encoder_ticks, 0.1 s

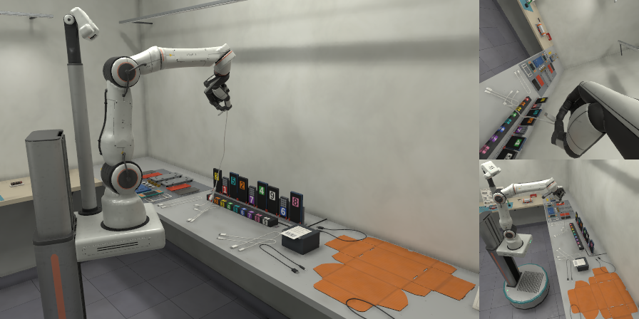R joints -16 -2 90 -114 -83 93, 540 284 1339, 47 18 -86, -34 94 1, 0, tips 24 57 155, 26 74 157, 9 64 90, -14 61 80, -31 59 73. Torso joints 577. Base. Camera -6 -1375 1538, 34 91 -24, 94 -35 -1
1869,2027,3072,755,1100,3101,0,24,57,155,26,74,157,9,64,90,-14,61,80,-31,59,73,577,0,0,2048

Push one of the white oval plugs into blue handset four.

1869,2027,3071,755,1101,3101,0,24,61,153,27,70,155,9,64,90,-14,61,80,-31,59,73,577,0,0,2048
